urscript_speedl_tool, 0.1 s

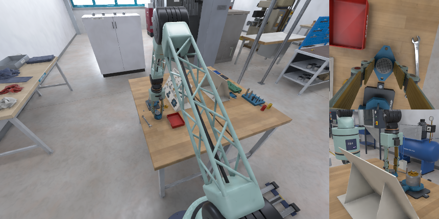R -63 793 857, 0 100 0, -94 0 -34, 61. Camera 858, 0 66 75, 100 0 0

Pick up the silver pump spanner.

speedl(in_tool([-0.002, 0.020, -0.063, 0.00, 0.00, 0.42]), a=5)
rq_move(167)
